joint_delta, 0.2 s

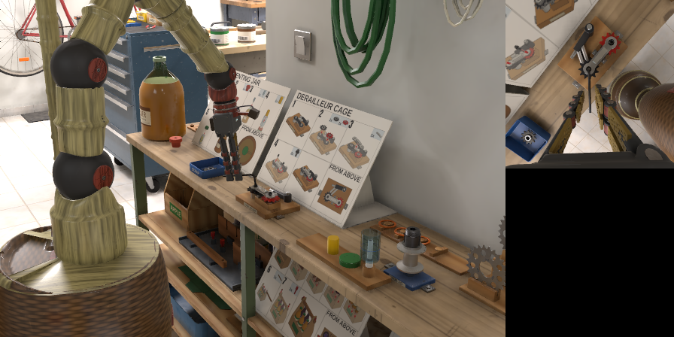R joints -45 5 27 104 -11 42 -101, 414 333 88, 12 -6 -99, -45 -90 0, 23. Torso joints 59. Base. Camera 155 -1301 708, 17 92 -35, 98 -19 -1

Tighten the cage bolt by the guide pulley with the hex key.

R500500500500500500500477 B500500500
